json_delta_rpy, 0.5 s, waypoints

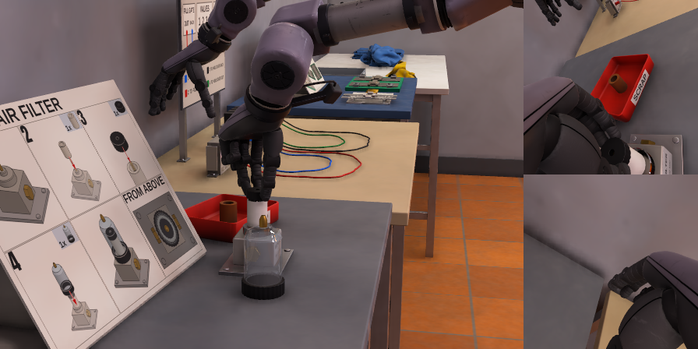R 621 46 173, 0 0 -100, 100 0 0, 96, tips 15 -12 123, 26 105 124, 5 106 125, -16 106 122, -40 102 103. L 350 357 116, 0 1 -100, -70 72 1, 25, tips 16 -27 124, 22 -67 125, 5 -68 125, -12 -43 56, -28 -40 51. Base. Camera -59 1464 410, 33 -91 -23, -94 -34 0

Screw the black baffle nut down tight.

{"right": {"position": {"x": 0.4, "y": -0.3, "z": 0.3}, "thumb": {"thumb_x": -0.1, "thumb_y": 0.0, "thumb_z": 0.0}}, "left": {"position": {"x": 1.4, "y": 2.1, "z": 0.3}, "rotation": {"roll": -0.5, "pitch": 0.2, "yaw": -64.5}, "grip": 0.10, "thumb": {"thumb_x": 0.9, "thumb_y": -17.4, "thumb_z": -4.8}, "index": {"index_x": -1.0, "index_y": 10.1, "index_z": -2.0}, "middle": {"middle_x": 0.0, "middle_y": 9.6, "middle_z": -3.0}, "ring": {"ring_x": 0.1, "ring_y": 0.2, "ring_z": 0.2}, "little": {"little_x": 0.6, "little_y": 1.4, "little_z": 1.6}}, "base": {"forward": -0.1, "left": 0.3, "turn_left": 0.0}}
